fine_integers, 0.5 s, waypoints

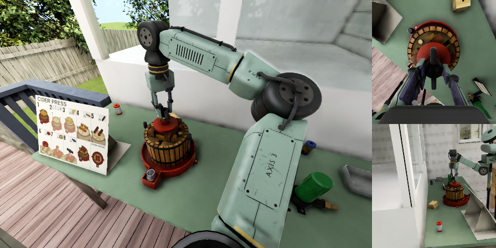R 615 279 1054, 0 0 -100, 77 -64 0, 36. Base. Head 22 40. Camera 235 32 1353, 71 29 -64, 38 -93 0
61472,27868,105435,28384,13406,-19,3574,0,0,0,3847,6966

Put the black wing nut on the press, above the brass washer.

61500,27939,105494,30516,7366,-44,2625,-1,-34,0,3823,6970
